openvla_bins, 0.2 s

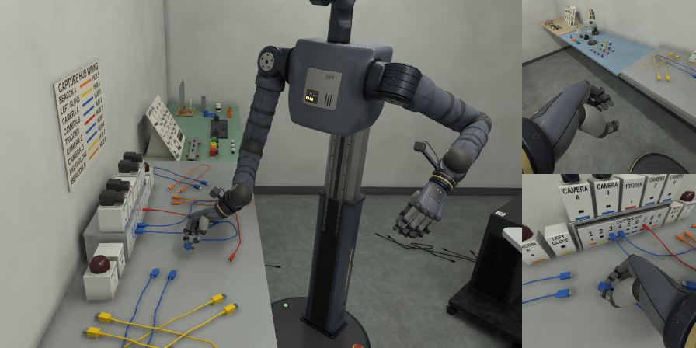R -222 217 1302, -35 93 -14, -81 -22 55, 1, tips 16 34 124, 15 60 126, 6 40 64, -9 38 59, -21 38 54. L 364 130 1090, -53 69 49, 33 -36 87, 30, tips 15 -24 124, 21 -69 125, 4 -69 125, -12 -70 122, -27 -72 109. Base. Camera 776, 5 -92 -40

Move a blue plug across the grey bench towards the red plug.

142 129 122 129 102 118 0 128 128 128 128 128 128 128 128 128 128 128 128 128 128 128 128 128 128 128 128 128 79 128 128 128 128 128 128 128 128 128 128 128 128 128 128 128 128 128 128
